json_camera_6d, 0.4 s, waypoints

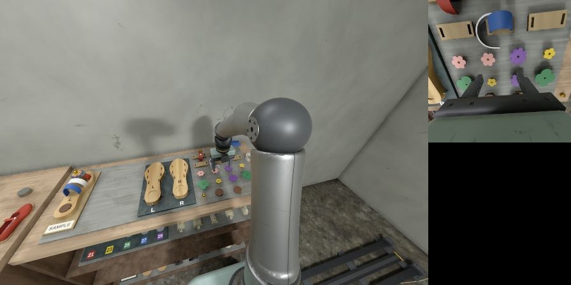R 40 127 735, 0 80 60, 97 -15 19, 75. Base. Camera 624, 0 -80 -60
{"arm": {"position": [0.040, 0.127, 0.735], "rotation": [-0.241, -0.586, 0.774, 0.970, -0.146, 0.192], "gripper": 0.075}, "base": [0.000, 0.000, 0.000]}

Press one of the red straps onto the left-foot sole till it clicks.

{"arm": {"position": [0.034, 0.078, 0.737], "rotation": [-0.241, -0.586, 0.774, 0.970, -0.146, 0.192], "gripper": 0.078}, "base": [0.000, 0.000, 0.000]}
